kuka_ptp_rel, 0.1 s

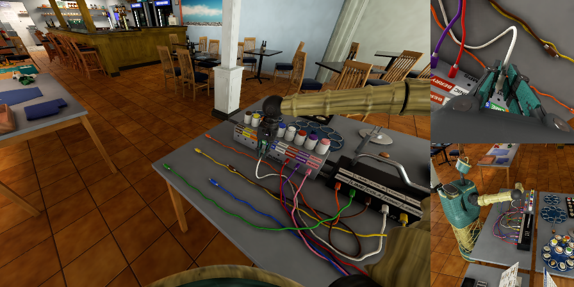R joints 139 60 35 118 -74 -71 82, 631 -367 929, 0 0 -100, 62 79 0, 16. Torso joints 564. Base. Camera 134 -20 1425, 76 -17 -62, -22 -97 0

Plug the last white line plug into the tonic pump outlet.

PTP_REL {A1 0.64, A2 1.84, A3 -0.76, A4 0.46, A5 -1.13, A6 -0.45, A7 3.08}
GRIP(0.0)
